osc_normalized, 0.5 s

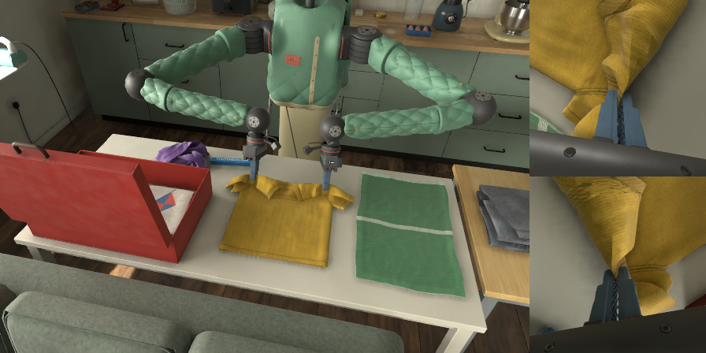R 684 -93 836, 34 0 -94, 93 -17 33, 4. L 684 166 837, 34 1 -94, -93 -17 -33, 4. Base. Camera 1752 171 1739, -76 -16 -64, -21 98 1

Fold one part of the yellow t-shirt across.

[-0.004, 0.005, -0.004, 0.006, 0.002, 0.001, 1.00, -0.003, 0.006, -0.004, 0.000, 0.000, 0.000, 1.00, 0.000, 0.000, 0.000]
